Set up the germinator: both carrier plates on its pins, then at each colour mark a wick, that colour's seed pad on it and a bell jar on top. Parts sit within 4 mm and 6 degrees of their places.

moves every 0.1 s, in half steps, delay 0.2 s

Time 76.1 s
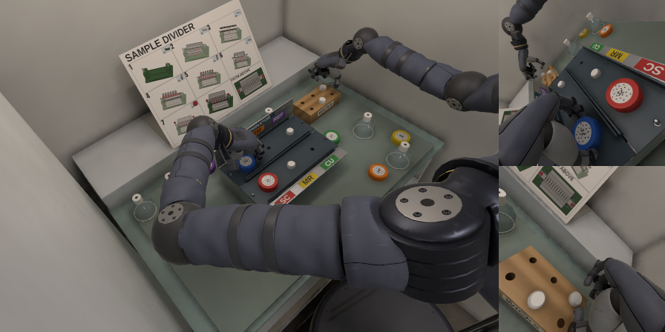C553 R555691476500600500421500562022t517521606i517573607m507543574r490540566l479539559e624640401 L489686390495599509415500447049t515487624i524423625m507422625r490457556l478458551e471615301

R500520500t501502500i501495500 L500496500t500502500i500497500m500497500
R500514500i501495500 L500484500t500503500i500496500m500496500
R500508502t500502500i500495500 L500468500t500507500i500492500m500492500r500501502l500500501
Rt500503500i500496500 L499446506t500506500i500492500r500502506l501502505
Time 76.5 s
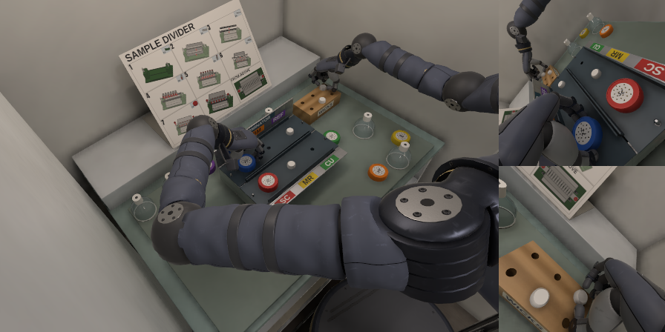C553 R555696476500600500421500562014t517525606i518567607m507543574r490540566l479539559e623640401 L489686390495599509415500447053t515489624i524421625m507420625r490457556l478458551e471615301

Rt500501500i500500501 L496428514500498500500t500503500m500495500r500501504l501501503
Rt500501499i500499499m500500499 L488424529500494500500l501502505e494466515
Rt500504498i500496498m500500497r500500497l500500498 L480432544500490500500i499499500r500502503l501501504e498466526
R502498500t500505498i501494497 L470454554500486500500r500502504
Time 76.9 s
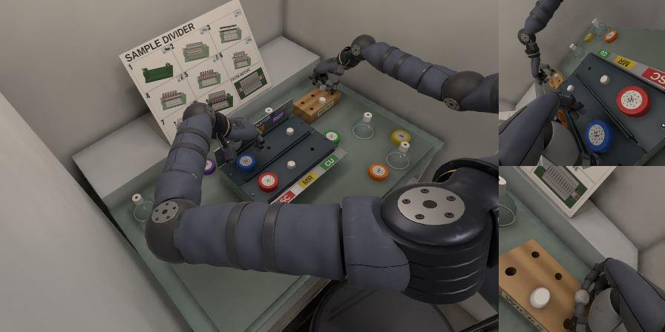C553 R555697476500600500421500562011t517527607i518563608m507543574r490540566l479539559e623639401 L488675392494599509415500447067t515495624i524412625m507413625r490459560l478460555e469611300

R500492500m500500497r500500497l501500497 L460476555502484500500l500500502
R500482500t500505498i501493497m500500497r500500497 L447502545502480502500r500500502
R500470500m500500497r500500497l501501497 L437522531502478502500
R500448498m500500497r500500497 L432544512502480502500r500499501
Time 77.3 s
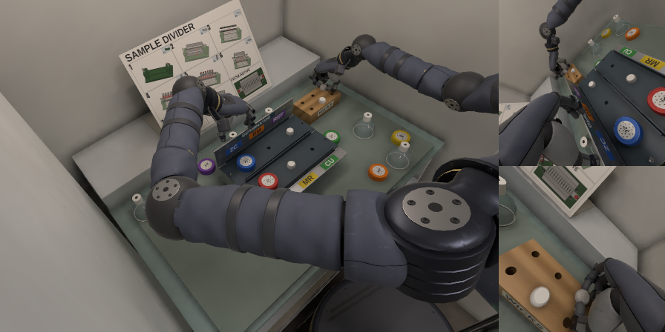C553 R555696476500600500421500562010t517529606i518563607m507543570r490540562l479539557e624640401 L481665403493599509422501437068t515495624i523412625m507412625r490461564l478461559e471607310

R499430494500498500500 L432560496502482502500r500499501
R493428477500490500500m500500497r500501497l500500498 L436572483502482502500r500499501
R488440456500482500500 L445576476502486502500
R485454433500474500500m500500497l500501498 L457578478502490502500e510530499
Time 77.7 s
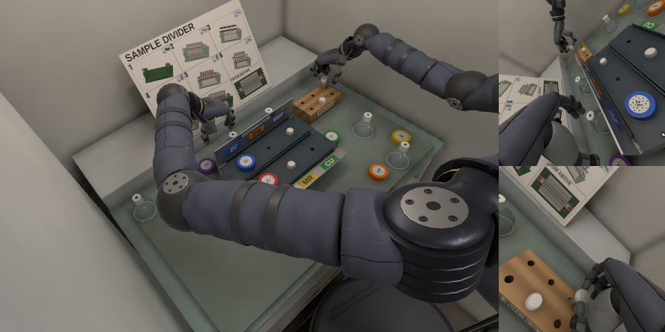C553 R555686476500600500421500561009t517529607i518563608m507543567r490540559l479540554e626640402 L468673406491599508431500428068t515495624i523412625m507412625r490460565l478461559e472610312

R482464418498468500500e525516494 L470576482502492502500e513528506
R480476414498464500500m500501498r499501499l500501499 L484560488
R480484414498464500500 L495540495
R478488412498464500500 L498520498
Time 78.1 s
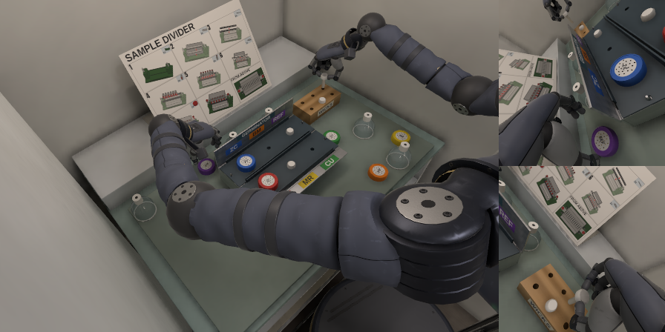C553 R552675463500600501411500546009t518529607i518563608m507543564r490541557l479541552e630643400 L458690401490599508438500422068t515495624i523412625m507412625r490460566l478461559e475617312

R478490412498464500500m500501500r500502499l500501499e511510494
R478496412498464500500e511508495 L500500500
R480498414500464500500
R478500414500464500500
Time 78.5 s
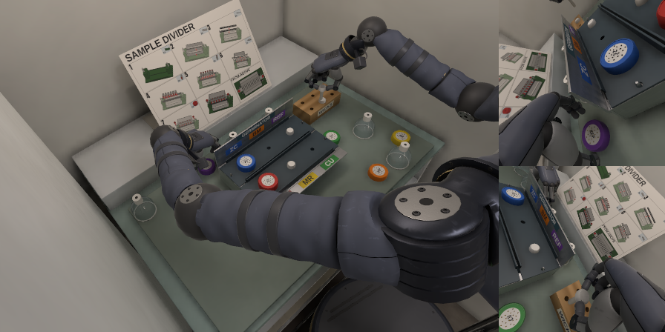C553 R547672444500600500402500521010t518529607i518563608m507544563r490542556l478542551e633646398 L457696400489599509438500422068t515495624i523412625m507412625r490460566l478461559e476620313

R478502414498464500500
R478506412498464500500
R478508414498464502500e498500498
R482514418498466500500e500498502
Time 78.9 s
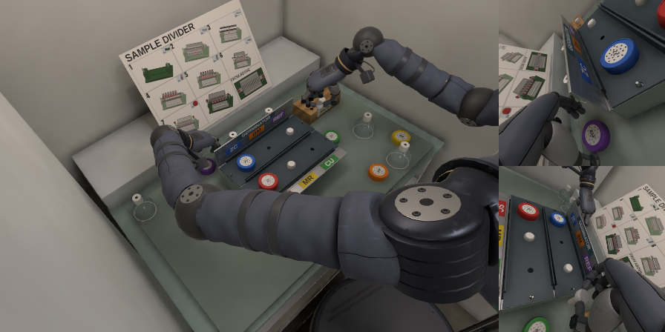C553 R542672423501600500400501491010t518529607i518563608m507545563r490543556l478542551e632649395 L457696401489599509438500422068t515495624i523412625m507412625r490460566l478461559e476620313

R484516429500470500500
R488520446500478500500
R491520466498486500500
R496512485
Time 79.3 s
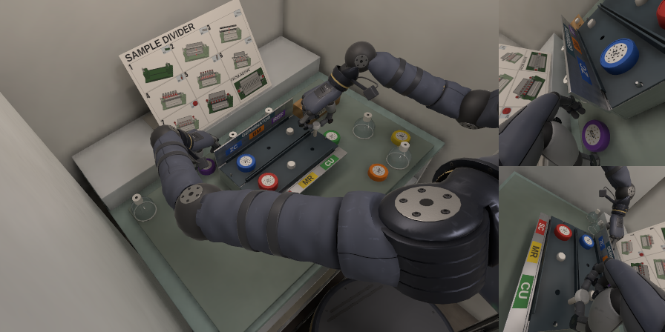C553 R538675408500600500405500469010t518529607i518563608m507545563r490543556l478542551e632649394 L457696401489599509438500422068t515495624i523412625m507412625r490460566l478461559e476621313

R499504496
hold
hold
R502510500500500502500
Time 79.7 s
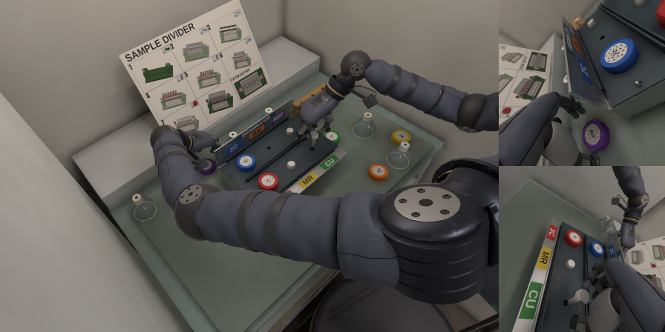C553 R537677403500600500407500463010t518529607i518563608m507545563r490543556l478542551e631650393 L457695401489599509438500422068t515495624i523412625m507412625r490460566l478461559e476620313

R502520498499500504500
R502524498
R502526500
R502536500
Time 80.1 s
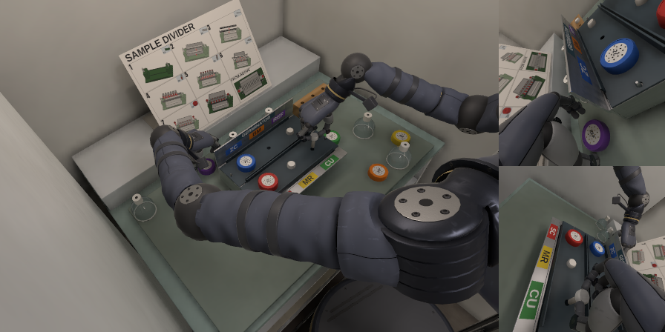C553 R537679403499600499407499463010t518529607i518563608m507545563r490543556l478542551e631651392 L457696401489599509438500422068t515495624i523412625m507412625r490460566l478461559e476620313

R500544500
R500540500
R500528500
R500518500
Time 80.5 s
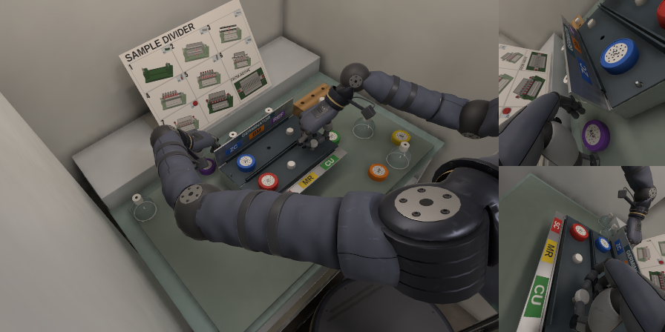C553 R537687403499600499407499463010t518529607i518563608m507545563r490543556l478542551e632653390 L457695401489599509438500422068t515495624i523412625m507412625r490460566l478461559e476620313

R500510500
R500504500
hold
hold
